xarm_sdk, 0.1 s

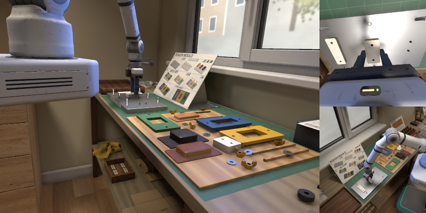R 548 296 61, 0 1 -100, -26 -97 -1, 43. Base. Camera -95 -633 270, 64 73 -24, 76 -65 5
arm.set_servo_cartesian([547.8, 296.3, 61.4, -179.7, -0.1, -15.1])
arm.set_gripper_position(332)
base.move(0.0, 0.0, 0.0)

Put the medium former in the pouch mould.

arm.set_servo_cartesian([548.2, 296.4, 53.2, -179.7, -0.1, -15.1])
arm.set_gripper_position(255)
